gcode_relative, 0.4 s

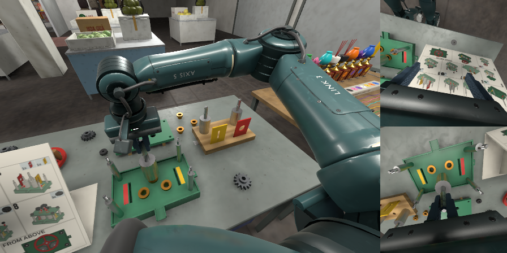R 401 -1 1004, 14 0 -99, 0 100 0, 13. L 301 301 1070, -1 1 -100, 0 100 1, 110. Base. Head -21 41. Camera 109 -30 1314, 70 -26 -66, -35 -94 0

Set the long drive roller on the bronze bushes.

T1 G91 G1 X-0.3 Y-0.5 Z-9.8 A0.0 B0.0 C0.0 S0.0
